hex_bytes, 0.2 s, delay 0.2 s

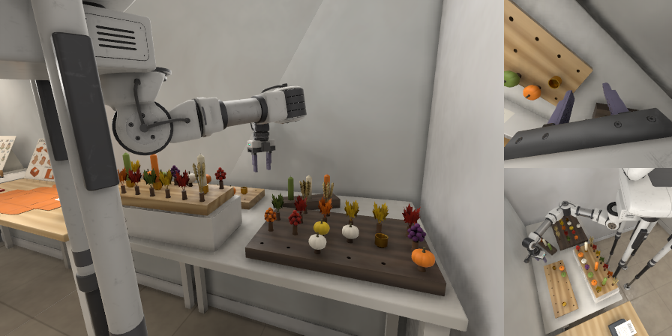R 31 250 1046, -1 100 -1, 87 1 49, 54. Base. Camera 382, -1 23 97, 100 5 0

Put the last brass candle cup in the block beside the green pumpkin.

63780F73A7FD801810957804800800
